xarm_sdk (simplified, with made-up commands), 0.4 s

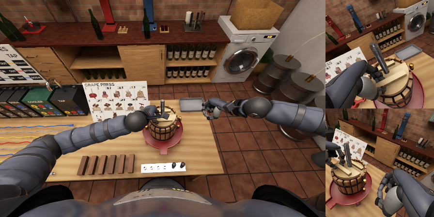R 437 -198 323, -10 38 -92, 97 26 0, 0, tips 17 40 106, 19 51 107, 6 44 68, -10 41 61, -21 40 55. L 445 29 269, 4 -28 -96, -100 -3 -3, 11, tips 15 -33 125, 24 -59 126, 6 -59 125, -10 -43 56, -22 -42 51. Base. Head 0 55. Camera 123 0 831, 57 0 -82, 0 -100 0
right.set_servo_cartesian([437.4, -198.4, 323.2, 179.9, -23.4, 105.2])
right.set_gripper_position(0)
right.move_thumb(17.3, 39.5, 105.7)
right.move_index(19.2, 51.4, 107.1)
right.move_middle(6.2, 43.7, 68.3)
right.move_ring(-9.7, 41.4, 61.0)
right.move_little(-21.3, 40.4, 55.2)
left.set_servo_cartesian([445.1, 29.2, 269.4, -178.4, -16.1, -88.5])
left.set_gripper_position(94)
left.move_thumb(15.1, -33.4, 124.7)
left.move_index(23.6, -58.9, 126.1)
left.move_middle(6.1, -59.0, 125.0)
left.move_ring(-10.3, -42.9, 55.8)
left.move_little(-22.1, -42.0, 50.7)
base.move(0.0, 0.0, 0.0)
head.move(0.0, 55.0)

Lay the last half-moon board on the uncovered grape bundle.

right.set_servo_cartesian([437.0, -198.3, 323.3, 179.9, -23.4, 105.2])
right.set_gripper_position(3)
right.move_thumb(17.5, 40.6, 105.1)
right.move_index(19.5, 49.4, 106.7)
right.move_middle(6.2, 43.8, 68.3)
right.move_ring(-9.8, 41.6, 61.4)
right.move_little(-21.0, 40.4, 55.3)
left.set_servo_cartesian([445.0, 30.2, 242.3, -178.4, -16.1, -88.5])
left.set_gripper_position(0)
left.move_thumb(18.2, -55.4, 116.7)
left.move_index(21.3, -46.8, 121.0)
left.move_middle(6.0, -50.2, 120.8)
left.move_ring(-10.6, -42.4, 55.6)
left.move_little(-21.7, -42.0, 50.6)
